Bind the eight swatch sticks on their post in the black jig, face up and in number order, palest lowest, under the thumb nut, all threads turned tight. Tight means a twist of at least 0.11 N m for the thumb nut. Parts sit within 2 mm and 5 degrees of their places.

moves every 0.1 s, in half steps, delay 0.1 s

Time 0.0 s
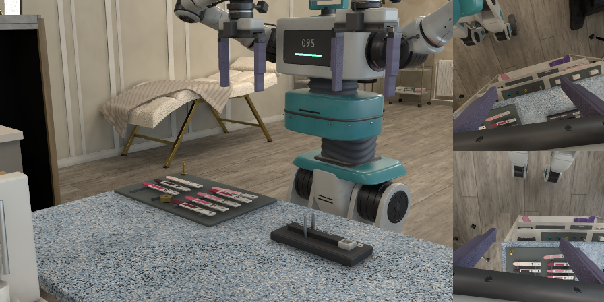C513 R511538591500600500560500420128e476483657 L575534535500600500561500420128e650473533

hold
B500500497
B500500490
B500500480
R498500501 B501500469
L498500501 B501500459
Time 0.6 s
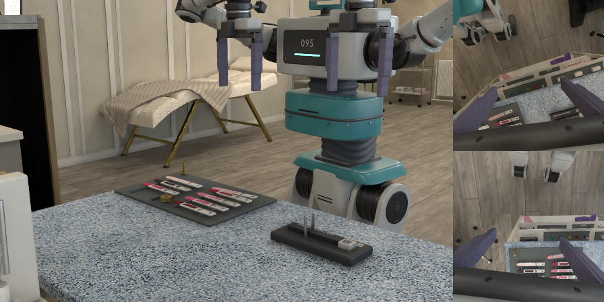C513 R509538595500600500557500418128e477483660 L570534535500600500557500418128e646473531

B501500450
L498500501 B501500443
R500500503 B501500436
B501500431
B501500426
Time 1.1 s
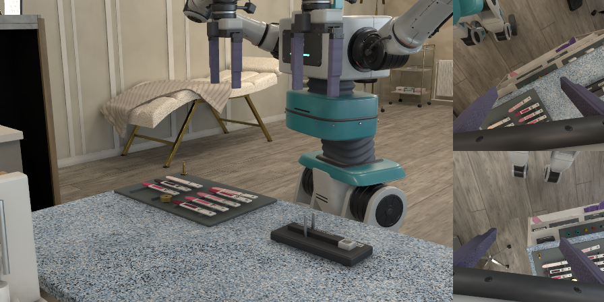C513 R500538612500600500538500408128e481483681 L547534541500600500539500408128e622472522

B502500423
B502500421
L497500501 B502500421
B501500422
B501500424
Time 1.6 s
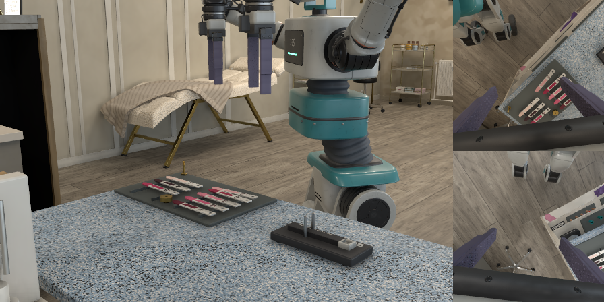C513 R494538639500600500510500400128e496483710 L518534557500600500510500401128e584472517

B501500427
B502500433
L501500498 B501500439
B501499446
B501499454
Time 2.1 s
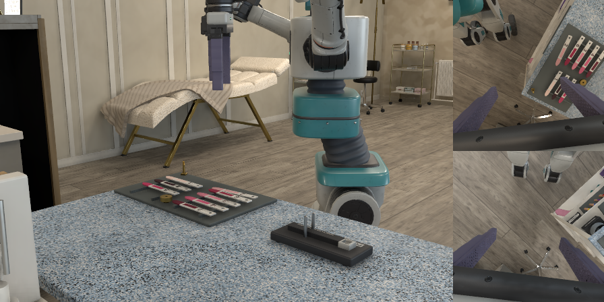C513 R495538663500600499484499401128e516483732 L497534578500600500484500401128e550472522

B501500464
R498500498 B500501474
L502500498 B500500484
L502500496 B500500493
R500500500
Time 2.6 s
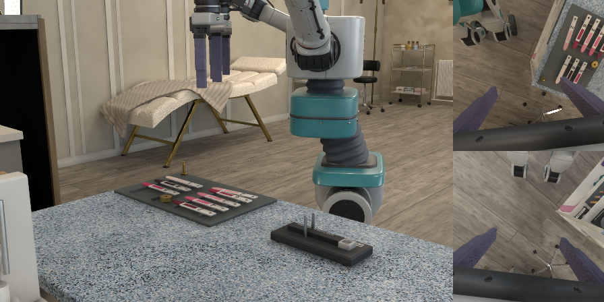C513 R498538672500600500473500404128e528483740 L491534588500600500474500404128e535472527

hold
L500500500
hold
hold
hold
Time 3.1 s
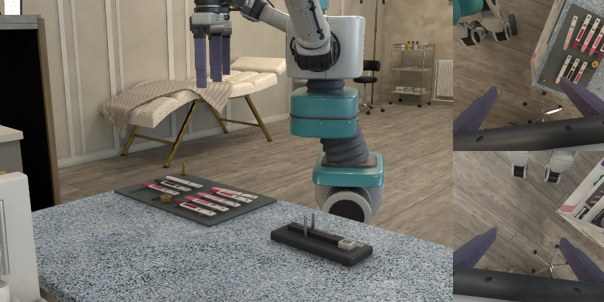C513 R498538672500600500473500404128e528483740 L491534588500600500474500404128e535473527

L496508498500456500460
L492516495500412500460
L488520495500396500460
L486526495500396500500
L482530493500396500500
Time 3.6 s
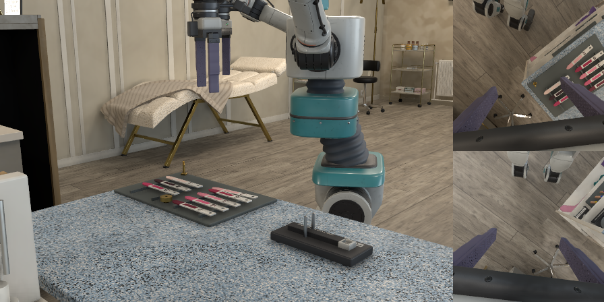C513 R498538672500600500473500404128e528483740 L489538587500600500535500406125e537469529

L481534491500396500460e508468523
L479540490500396502460e506466529
L477542490500396502460e495482520
L475544488500396500460e485494513
L475544488500396500460e478504504
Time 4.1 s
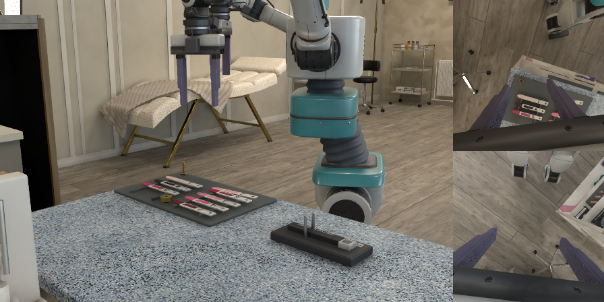C513 R498538672500600500473500404128e528483740 L483548584500600500597500477063e537462535

L477544490500396502474e478504504
L477544490500396502500e478506504
L479546490500396502500e476508504
L481548491500396500500e473506506
L482546493500396500500e474510504
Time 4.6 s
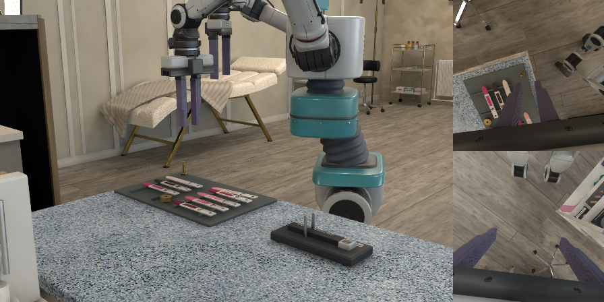C513 R498538672500600500473500404128e528483740 L477561581500600500573500568026e530463537

L484544495500396502500e475508506
L486542495500394502500e479508507
L490538495500394502500e480508505
L494534498500396500500e483504507
L498528498500396500500e486506505
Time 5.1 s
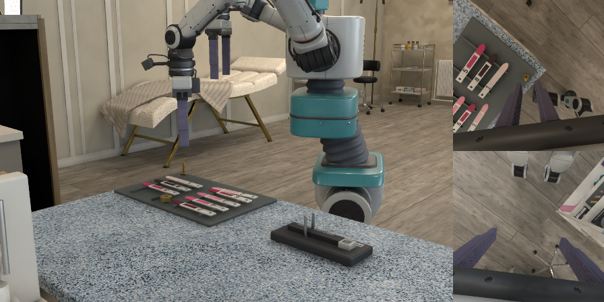C513 R498537672500600500473500404128e528483740 L474572580500600500483500599026e524466539

L498522500500396500500e490510497
L500518502500396500500e492504501
L500516500500394500500e492504501
L500512500500402500500e493498508
L500508500500440500500e495494510
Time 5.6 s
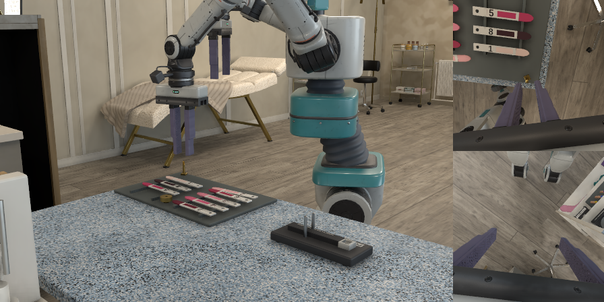C513 R498537672500600500473500404128e528483740 L473578580500600500409500541026e520467540

L500502500500478500500e498496506
L500500500
hold
L500502500
L502510500
L504518500
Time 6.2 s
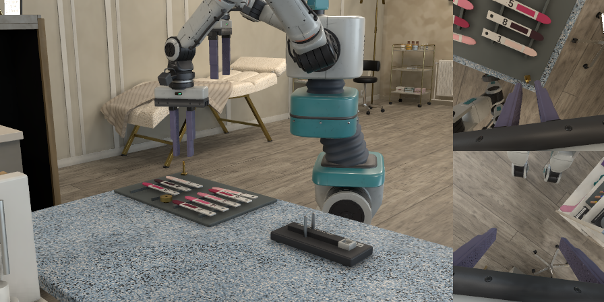C513 R498538672500600500473500404128e528483740 L473579580500600501403500524026e520466541

L502524500
L500528500
L498526500
L500520500
L500510500
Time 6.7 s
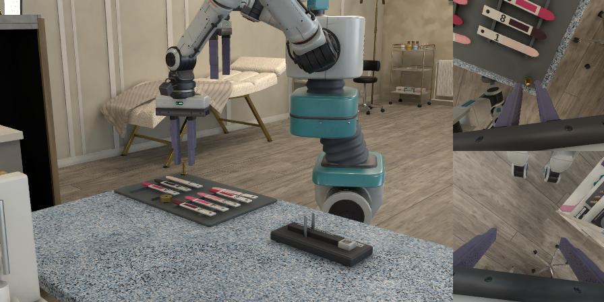C513 R498538672500600500473500404128e528483740 L474585580500600501403500524026e516468542

hold
hold
L500500500500500500474
hold
hold
hold
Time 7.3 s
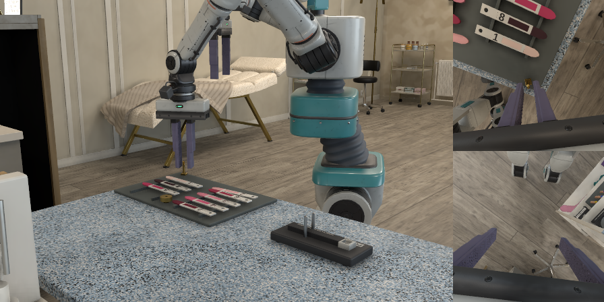C513 R498538672500600500473500404128e528483740 L474587580500600501403500524009e515469542

hold
hold
L500494500
L500468500
L504442494500498500500
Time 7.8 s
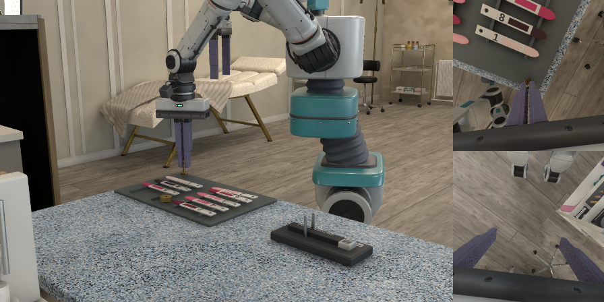C513 R498538672500600500473500404128e528483740 L474585580500600501403500524005e516468542

L520428467500496500500
L541432435498492500500
L559456410498488500500
L566480399498484498500
L568496393498480498500
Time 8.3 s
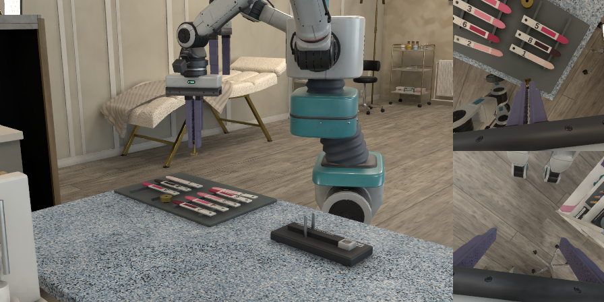C513 R498538672500600500473500404128e528483740 L483570565499600501401499517005e537465532

L570500389498478498500
L572500389498474498500e601504491
L570500387498472498500e599518489
L570502387496470498500e590518499
L570502389496468498500e576508510
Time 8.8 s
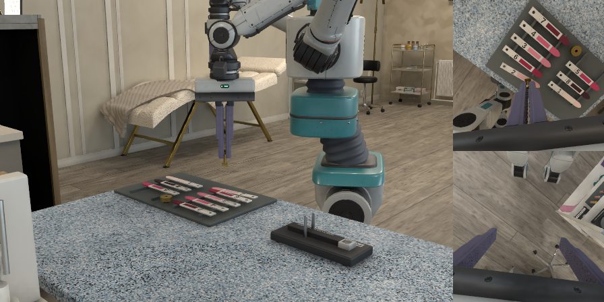C513 R498538672500600499473500404128e528483740 L502570536499600502400499494005e566466528

L570500389498468500500
L570498387498468500500
L568498387498466504500
L568500389499466508500
L566498391499468510500e560540500
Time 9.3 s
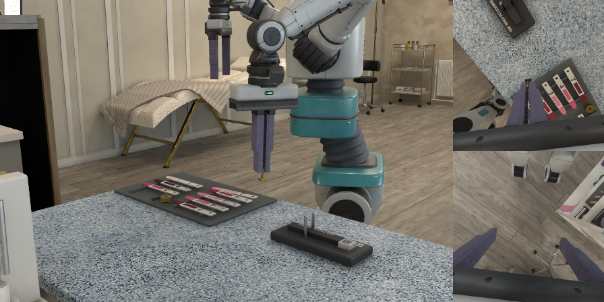C513 R498538672500600500473500404128e528483740 L520570506496600501407497464005e584469531

L566498391499470508500e569576487
L566500391499472508500e557578486
L566502391501472508500e529556488
L568502391502476506500e503530486
L564506394502478506500
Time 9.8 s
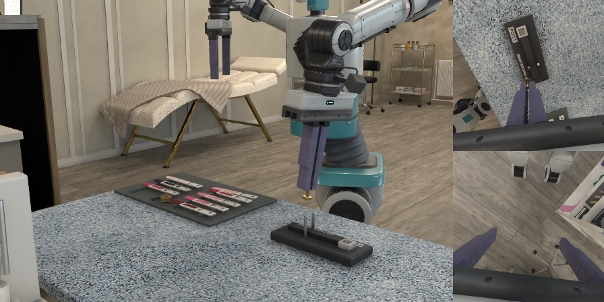C513 R498538672500600500473500404128e528483740 L538570476487599501421490440005e598485529

L557518406500482504500
L546532421500486504500
L526538452498490502500
L510536479498494500500
L502522494
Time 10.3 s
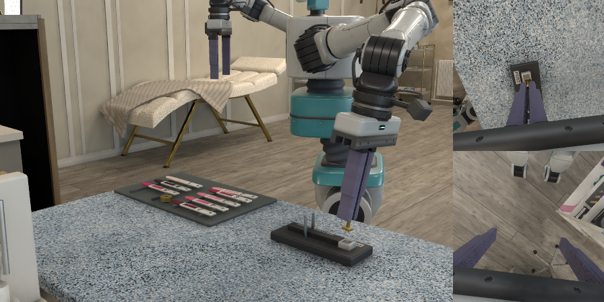C513 R498538672500600500473500404128e528483740 L550577457483598500430488430005e595494523

hold
hold
hold
L496504502
L496508504
L496510504
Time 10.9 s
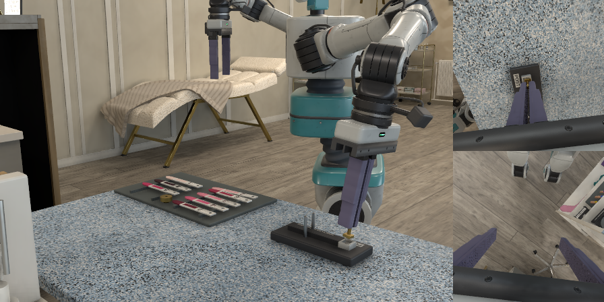C513 R498538672500600500473500404128e528483740 L550579457483599500430488429005e594495522

L500510502
L504506500500502502500
L506502500
L506502500
L502504500500500498500
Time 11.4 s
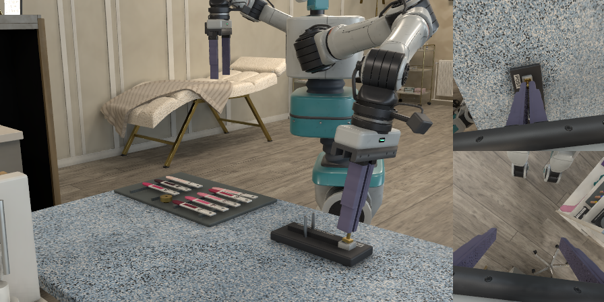C513 R498538672500600500473500404128e528483740 L550581457482598500430487430005e595496522

L498506500501500486500
L496506500502498476500
L494506500500500476500
L494504500499500482500
hold
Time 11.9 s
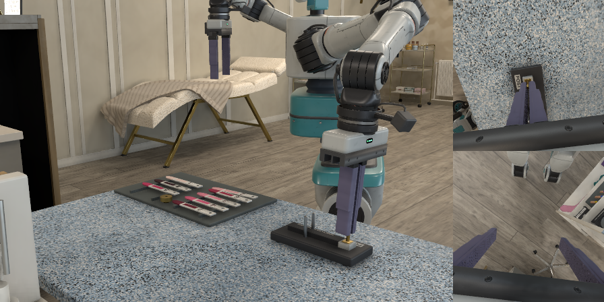C513 R497538672500600500473500404128e528483740 L550583457495600500429497430005e588493520

L498500500500500498500
hold
hold
L500498500500500500518
hold
L500500500
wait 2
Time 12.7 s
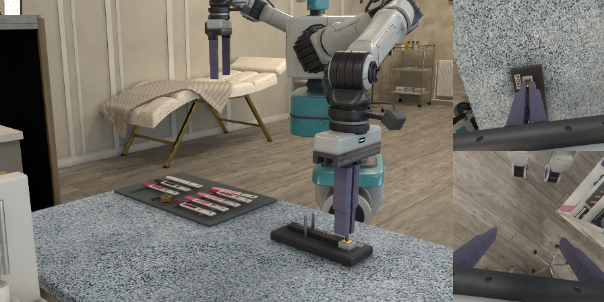C513 R498538672500600500473500404128e528483740 L549583457500600500429500430008e585493519

hold
L500488500
L500464500
L491454513e509480511
L473462538
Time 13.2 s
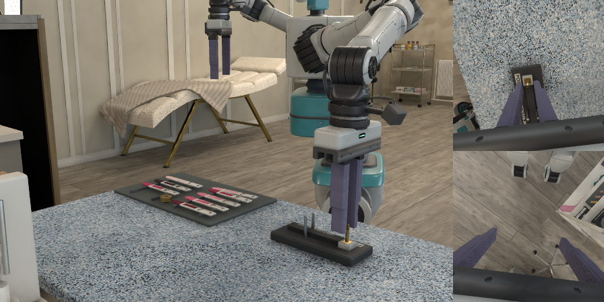C513 R498538672500600500473500404128e528483740 L549579457499600500429500430023e586491520

L453478563
L440492584
L431502595
L429506599e495474512
L429506599e490480505
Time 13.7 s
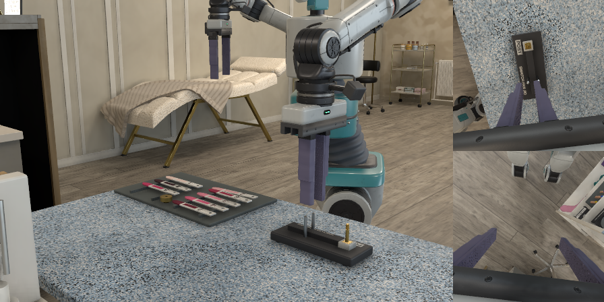C513 R498538672500600500473500404128e528483740 L536574475500600500429500430023e587481524

L429506597e480480503
L429506597e470482498
L429506599e464488493
L429506597e459492491
L429508597e451496488
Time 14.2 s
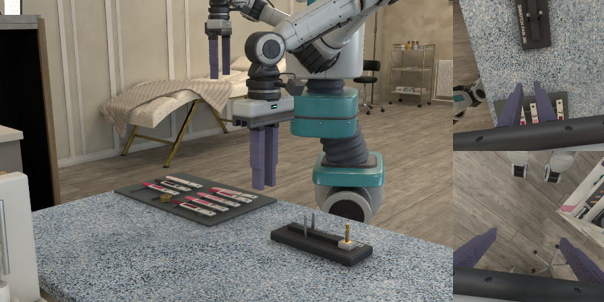C513 R498537672500600500473500404128e528483740 L517576502500600500429500430023e581476525

L429506597500500500500e443502484
L429506599e437508481
L429508597e431518481
L429510597e425528479
L435518590e423538478
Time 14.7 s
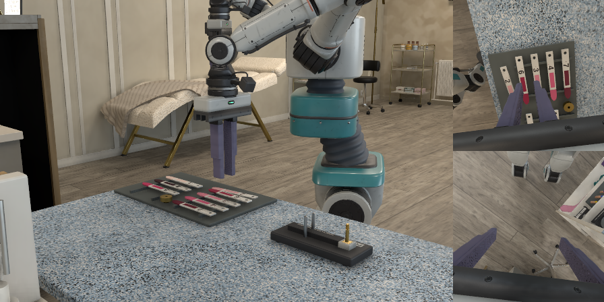C513 R498538672500600500473500404128e528483740 L497577528500600499429500430023e564477521

L444528576e427548481
L462534553
L480536527
L493528510
hold
